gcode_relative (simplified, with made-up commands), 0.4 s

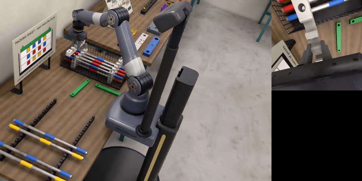R 571 -211 1029, 0 1 -100, -100 -2 0, 24. Base. Camera -186 1260 2137, 16 -75 -64, -91 -36 21

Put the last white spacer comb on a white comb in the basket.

G91 G1 X-24.2 Y-78.2 Z-0.6 A0.0 B0.0 C0.0 S0.0
